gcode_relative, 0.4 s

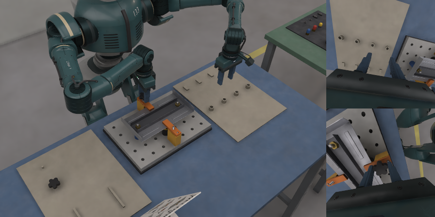R 288 -27 979, 0 0 -100, -99 17 0, 39. L 444 274 1024, 0 0 -100, 0 -100 0, 50. Base. Camera 1122 -622 1971, -53 45 -72, 62 78 3

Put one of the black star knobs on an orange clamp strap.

T1 G91 G1 X0.4 Y-0.5 Z-0.8 A0.1 B0.3 C-16.0 S0.1
